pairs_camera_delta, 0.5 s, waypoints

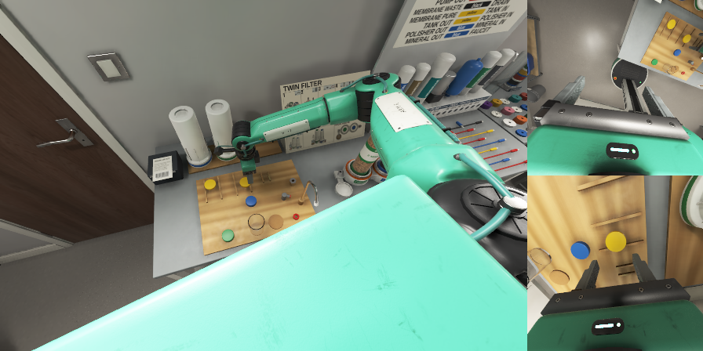R -59 -8 792, 2 55 84, -22 -81 54, 64. L -419 13 231, 0 55 84, 90 -36 24, 110. Base. Head -25 57. Camera 749, 0 -55 -84

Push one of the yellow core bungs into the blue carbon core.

R: position x=-21 y=+13 z=+17 rotation rx=+0.0 ry=-0.9 rz=-0.6 | L: position x=+1 y=+0 z=+0 | base forward=+0 left=+0 turn_left=+0.0 | head pan=+0.1 tilt=-0.1
